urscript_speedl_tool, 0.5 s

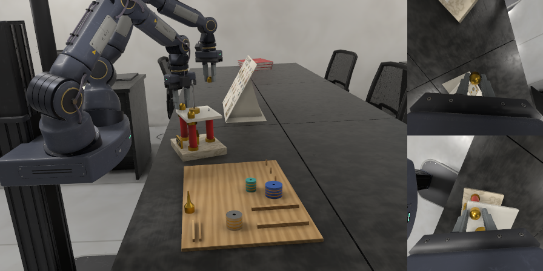R -100 317 1362, 0 100 0, 84 0 54, 33. L 13 262 1599, 0 100 0, -84 0 54, 25. Base. Camera 483, -2 31 95, 100 6 0

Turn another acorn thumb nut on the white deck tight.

speedl(in_tool([0.000, 0.000, 0.001, 0.00, 0.00, -2.10]), a=5) # right
rq_move(179) # right
speedl(in_tool([0.000, 0.000, 0.000, 0.00, 0.00, 0.00]), a=5) # left
rq_move(210) # left
set_base([0.000, 0.000, 0.000])
